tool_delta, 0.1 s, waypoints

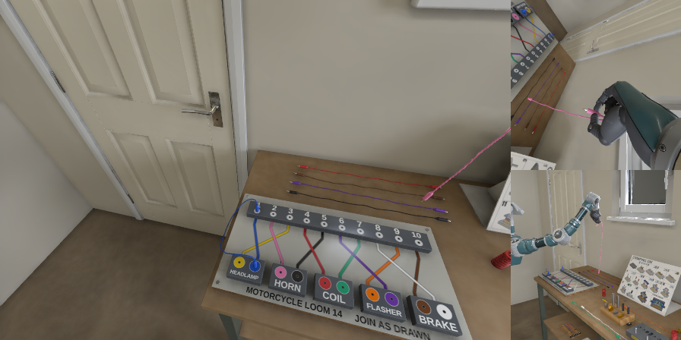R 513 79 346, 21 86 46, -90 -1 43, 0, tips 18 34 106, 19 53 109, 7 45 62, -10 43 56, -22 42 51. Base. Camera 1432, 0 69 72, 100 0 0

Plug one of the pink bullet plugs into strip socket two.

R511581495t500505497i501494496m500500500r500500500l501499500 B500500500
